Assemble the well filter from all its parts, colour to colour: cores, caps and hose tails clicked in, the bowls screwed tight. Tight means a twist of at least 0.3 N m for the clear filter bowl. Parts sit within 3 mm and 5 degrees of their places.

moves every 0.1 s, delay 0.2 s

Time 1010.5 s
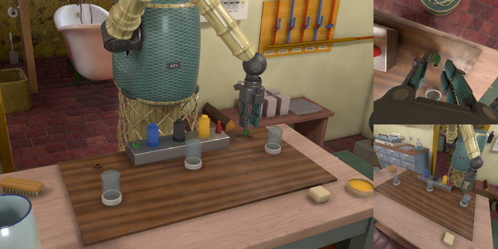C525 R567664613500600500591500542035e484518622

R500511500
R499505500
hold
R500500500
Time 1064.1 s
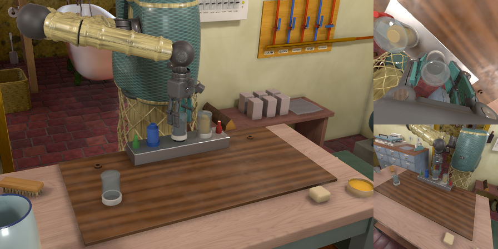C525 R501644583500600499435499424052e382566589

hold
hold
hold
R501501500500513500500
R501501500500527500500
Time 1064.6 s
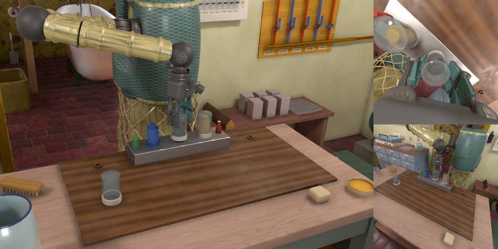C525 R501645583500600499435499424052e382567589

R501501500500538500500e501495501
R501501500500547500500
R501501500500551500500e502492502
R501501500499551500500
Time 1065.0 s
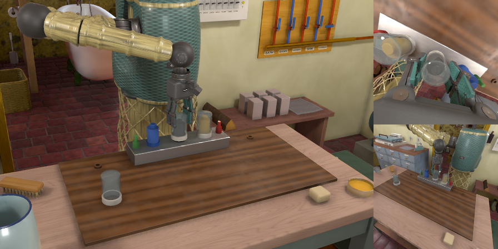C525 R501645583500600499405500469052e383564590

R501501500499551499500e502492502
R501501500499551499500
R502501500499551499500e503491502
R502501500499551499500
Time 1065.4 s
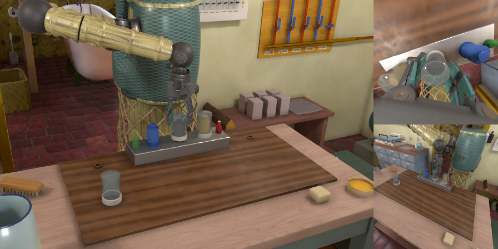C525 R501645583500600500410500544052e384560591

R502501500499551499500e503490503
R502501500499551500500e503492502
R502501500499544500500
R502501500499529500500
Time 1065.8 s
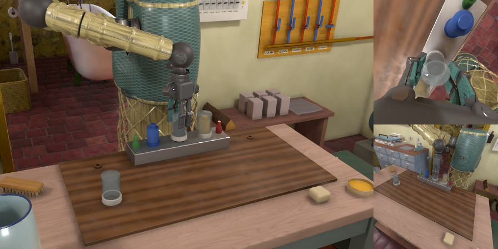C525 R500645583500600500458500591052e385556592

R502501499499520500500
R502501499499518500500e502497500
R503501499499517500500
R503501499499517500500
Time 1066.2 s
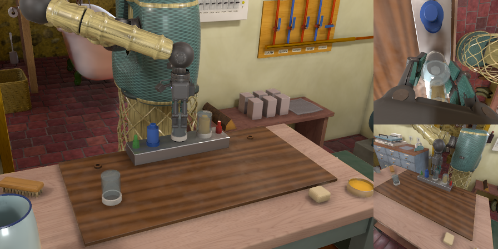C525 R500645583500600500500500600052e386553593

R503501499499522500500e503495501
R503501499499534500500
R502501499499545500500e506488503
R502501499499550500500e507489503
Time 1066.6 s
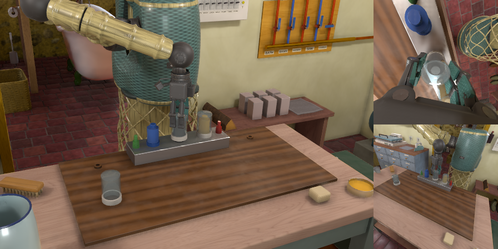C525 R500645583500600500540500592052e387550594

R502501499499549500500
R502501498499539500500e508489503
R502501498499526500511
R502501498499513500500
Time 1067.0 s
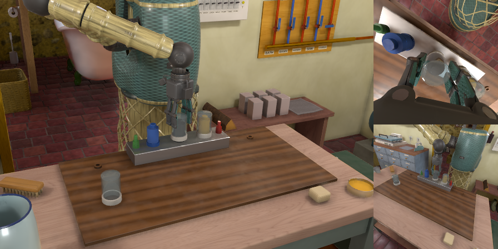C525 R500645583500600500586500551052e388545595

hold
hold
hold
hold
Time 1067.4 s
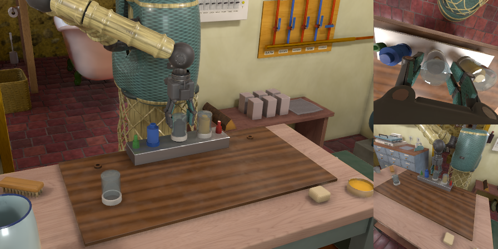C525 R501645583500600500594500535063e389544596

R501500500500498500500
R501500500500488500500
R500500501500475501500e497508497
R500500501500462501500
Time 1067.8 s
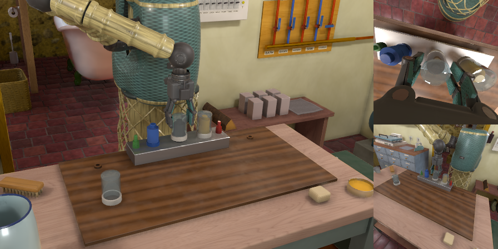C525 R501645583500600499590500543063e389545596

R500500500500454500500e494514496
R500499500500451500500
R499501500500450500500e495514496
R501500500500449500500e495515495
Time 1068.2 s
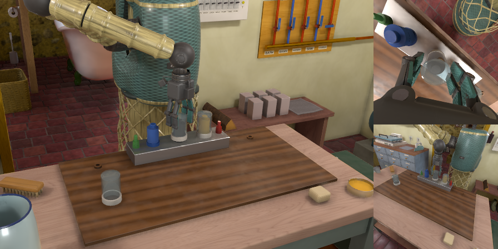C525 R501645583500600499554501584063e387550594

R501500500500449500500
R500500500500450500500e497511497
R500500501500450501500e496513496
R500500501500450501500
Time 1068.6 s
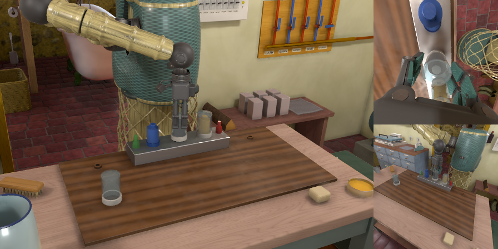C525 R501645582500600499479501598063e385555592

R501500500500450500500e496509498
R500500500500450500500e496512498
R500500500500450500500
R501500500500449500500e498510497
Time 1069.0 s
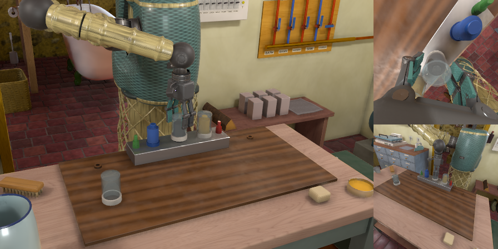C525 R501645583500600499416500555063e384560591

R501500501500449500500
R500500501500450500500e498510498
R500500501500450501500
R500500500500453500500e499510498
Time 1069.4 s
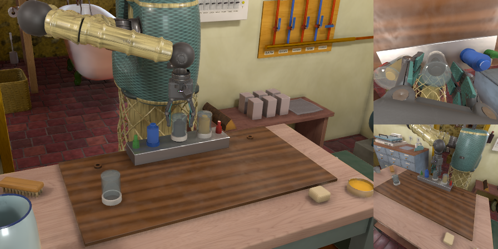C525 R501645583500600499404500471063e383564590

R501499500500465500500
R500500500500478500500
R500500500500490500500
hold
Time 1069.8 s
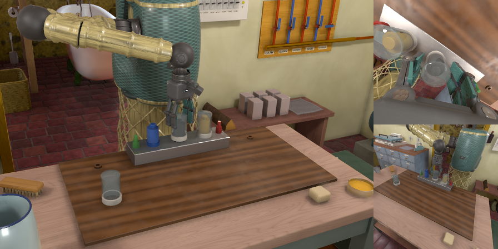C525 R501645583500600499431499427063e382567589

hold
R500500500500500500482
hold
hold
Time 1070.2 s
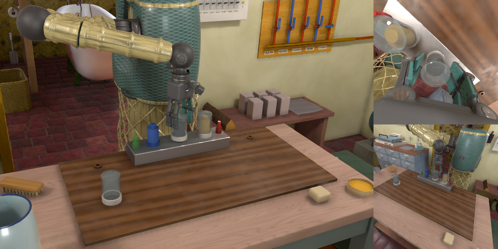C525 R501645583500600499435500424060e382567589

hold
hold
hold
R500500500500513500490e501500500
R500500500500527500500
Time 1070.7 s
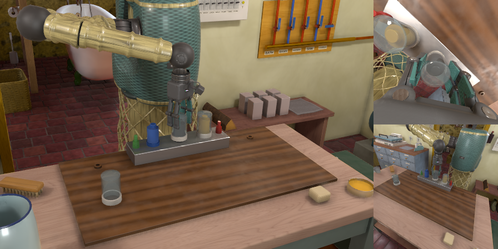C525 R501645583500600499433500425052e382567589

R500500500500538500500e502494501
R501501500500546500500e502494501
R501501501500550500500e502493501
R501501501500551500500
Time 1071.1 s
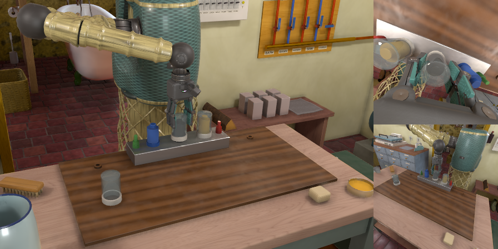C525 R501646583500600499405500469052e383565590

R501501501500551500500e503491502
R501501501500550500500
R502501501500550500500e502490502
R502501501499550500500e503492501
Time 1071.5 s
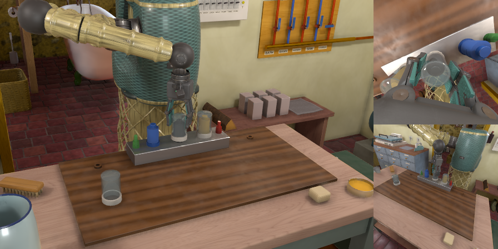C525 R501646583500600500415500553052e384560591

R502501500499550500500
R502501500499551500500e503488503
R503501500499551500500
R503500500499550500500e504489502
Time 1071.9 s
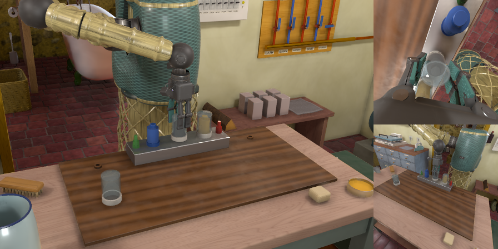C525 R500646583500600500468500595052e385556592

R503500500499550500500
R503500499499550500500e505488503
R503500499499551500500
R503500499499551500500e506487504
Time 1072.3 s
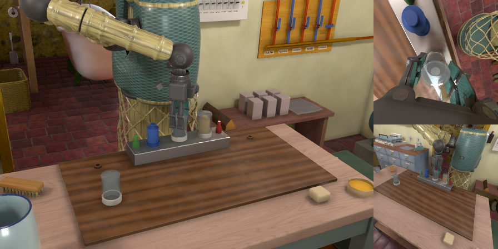C525 R500646583500600500552500586052e386551593

R503500498499546500500
R503500498499535500500e507490502
R502500498499523500511
R502500498499510500500
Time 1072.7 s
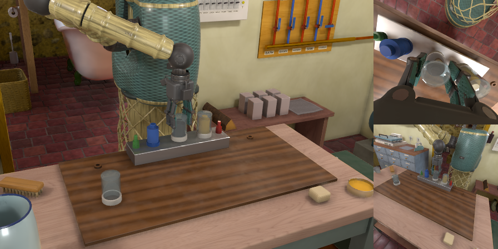C525 R500646583500600500590500544052e388546595

hold
hold
R500500501500496500500
R501500500500485500500
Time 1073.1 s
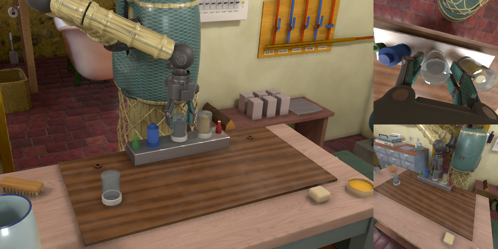C525 R501646583500600499593500536063e389545595

R501500500500472500500e497509497
R500500500500461500500e494513496
R499500500500453500500e494514496
R500500500500450500500e495513496
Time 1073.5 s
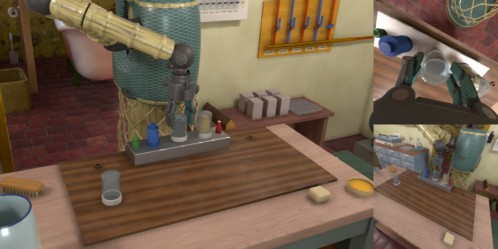C525 R501646583500600500566500575063e388548594

R501500501499450500500e496513496
R501500501500450501500
R500500500500449501500e496511497
R500500500500449500500
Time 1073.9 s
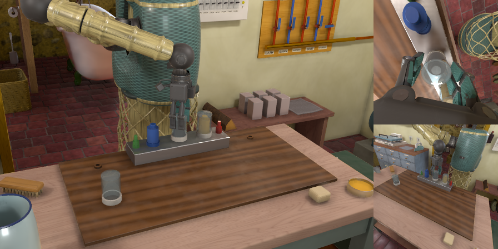C525 R501646583500600499504501600063e386553592

R500500500500450500500e496513497
R500499500500450500500
R501500501500450500500e497511497
R501500501500450500500
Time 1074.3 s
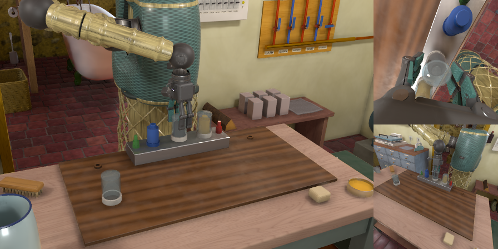C525 R501646583500600499433501574063e384559591

R500501500500449500500e498509498
R500500500500449501500e497512497
R500500500500450501500
R500500500500450500500e498509498
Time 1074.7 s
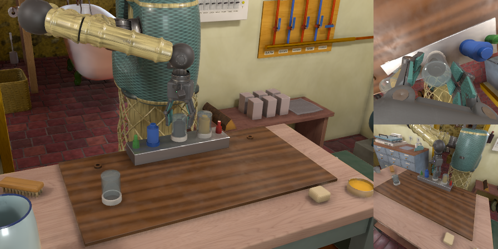C525 R501646583500600499400500505063e383563590

R501500501500450500500
R500500501500455500500e498508499
R500500500500467500500
R500500500500481500500
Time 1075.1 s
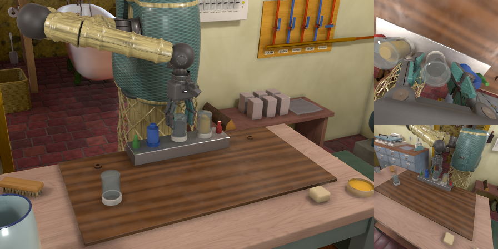C525 R501646583500600499427499432063e383566589

R501499500500492500500
hold
hold
R500500500500500500482
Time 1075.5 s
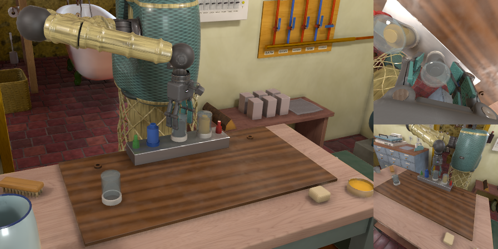C525 R501646583500600499435499424063e382567589

hold
hold
hold
hold
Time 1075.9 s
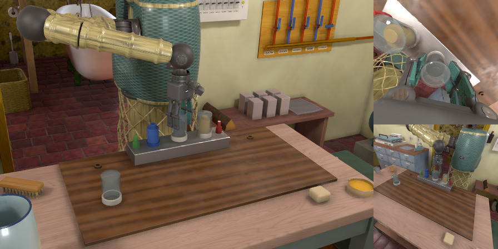C525 R501646583500600499436500424052e382567589

hold
R500500501500501500490
hold
hold
hold
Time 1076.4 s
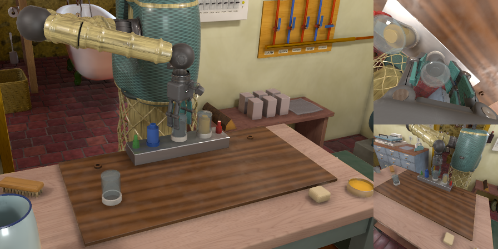C525 R501646583500600499435500424052e382567589

hold
R500500500500512500500e501502499
R500500500500526500500
R500501500500538500500e502494501
R501501500500547500500
